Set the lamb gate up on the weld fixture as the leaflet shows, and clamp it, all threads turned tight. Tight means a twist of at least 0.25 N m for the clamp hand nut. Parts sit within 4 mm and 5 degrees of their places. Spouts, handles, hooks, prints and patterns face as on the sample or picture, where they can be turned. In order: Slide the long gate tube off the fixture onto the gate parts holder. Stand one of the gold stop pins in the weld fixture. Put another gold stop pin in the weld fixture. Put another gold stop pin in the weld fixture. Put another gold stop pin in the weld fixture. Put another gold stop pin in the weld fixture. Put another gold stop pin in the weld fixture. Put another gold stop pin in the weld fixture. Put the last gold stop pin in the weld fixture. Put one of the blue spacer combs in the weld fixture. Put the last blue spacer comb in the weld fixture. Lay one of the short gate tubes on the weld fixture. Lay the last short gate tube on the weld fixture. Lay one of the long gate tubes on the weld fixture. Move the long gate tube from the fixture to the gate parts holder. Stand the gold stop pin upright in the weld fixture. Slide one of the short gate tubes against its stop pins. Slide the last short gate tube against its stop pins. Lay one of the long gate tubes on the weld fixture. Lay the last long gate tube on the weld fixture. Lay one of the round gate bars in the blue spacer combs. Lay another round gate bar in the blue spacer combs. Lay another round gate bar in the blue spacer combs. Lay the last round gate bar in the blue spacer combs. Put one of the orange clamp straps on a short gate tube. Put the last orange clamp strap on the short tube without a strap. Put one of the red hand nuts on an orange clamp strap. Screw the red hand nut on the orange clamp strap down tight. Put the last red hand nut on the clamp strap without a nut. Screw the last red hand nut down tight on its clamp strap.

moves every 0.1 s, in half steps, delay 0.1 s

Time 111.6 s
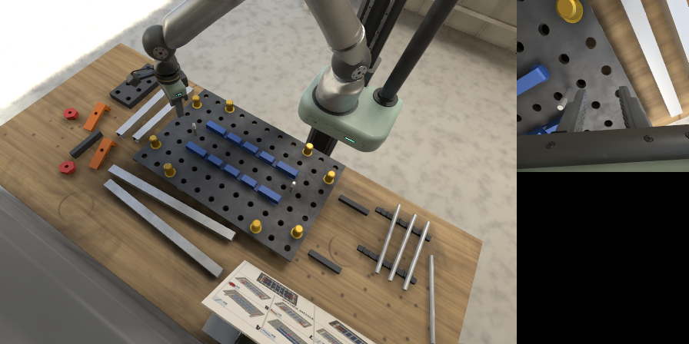C560 R448671404501600500440500580039e525569420

R452506548500466500500
R454510547500466500500
R462518538500470502500
R473526529500476502500
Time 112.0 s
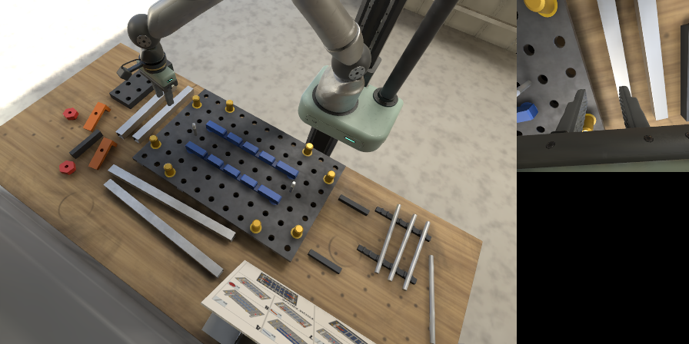C560 R438673414501600500421501561039e517575425

R484538517500486500500
R492544506
R498530501
R500510500
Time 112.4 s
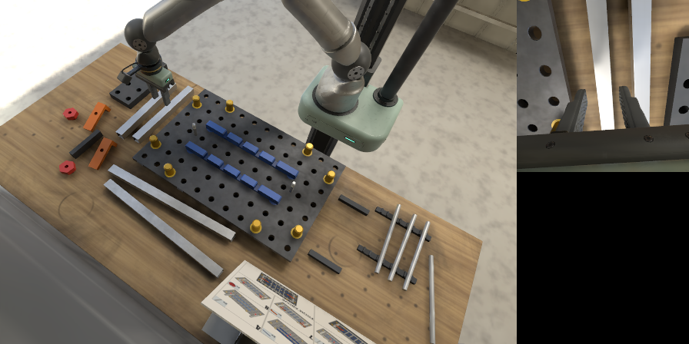C560 R435681417501600500416501554039e513579427

hold
hold
R500522498500500502500
R500544498
